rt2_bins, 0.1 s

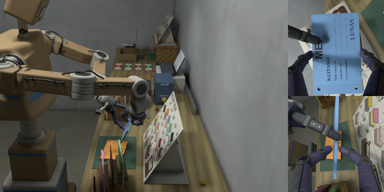R 480 -90 215, -18 70 -69, 94 -9 -34, 14, tips 0 -17 146, 0 14 146. L 468 -41 192, 74 -44 -51, -32 43 -84, 99, tips 0 59 146, 0 -57 147. Base. Camera 510 -1379 859, 2 93 -37, 100 -1 2

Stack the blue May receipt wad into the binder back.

0 128 128 128 128 128 128 220 128 128 128 128 128 128 128 128 128 128 128 128 83 128 128 128 128 128 128 128 128 128
